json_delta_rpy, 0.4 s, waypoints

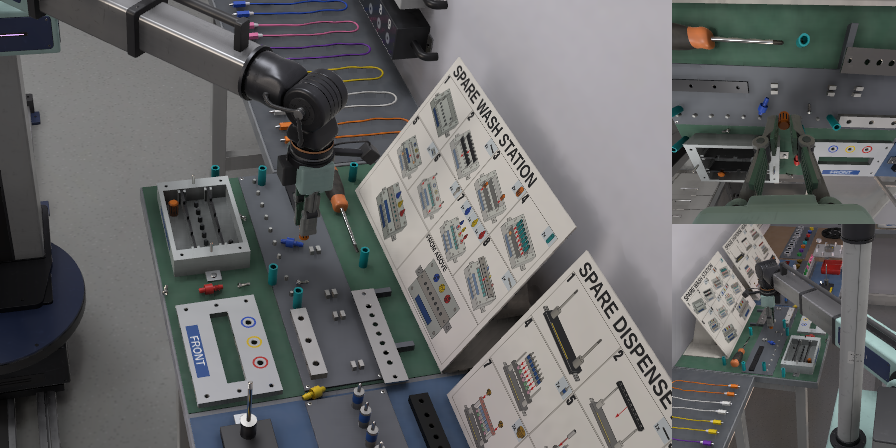R 627 557 92, 0 0 -100, 100 9 0, 15. Base. Camera 1760 216 1137, -71 25 -66, 25 96 9

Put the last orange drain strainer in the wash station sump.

{"arm": {"position": {"x": -49.1, "y": -93.6, "z": -4.1}, "rotation": {"roll": -0.2, "pitch": 0.1, "yaw": 0.0}, "grip": 0.10}, "base": {"forward": 0.1, "left": 0.0, "turn_left": 0.0}}
